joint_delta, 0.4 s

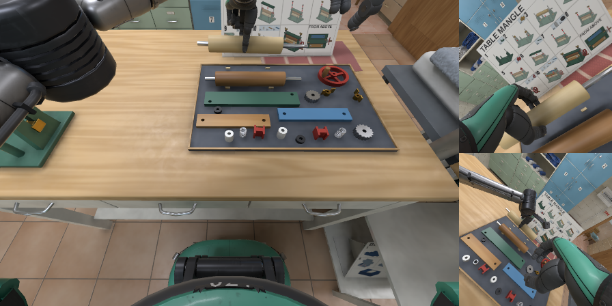R joints 104 57 -51 121 81 -100 49, 469 -170 277, 1 0 -100, 98 19 1, 34, tips 20 24 124, 21 73 126, 4 73 126, -15 134 108, -39 124 85. L joints 108 0 -89 47 63 -69 51, 718 -47 112, 1 2 -100, -100 1 -1, 38, tips 15 -17 124, 24 -69 126, 6 -69 125, -10 -40 59, -21 -40 53. Torso joints 158. Base. Head 0 46. Camera 179 -2 381, 50 0 -86, 0 -100 0

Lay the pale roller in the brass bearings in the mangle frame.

R498502500501500501500499t500500501i501500500m500500500r500499500 L542720508774524443535485t504462488i498520494m499518493r500499498l500499499
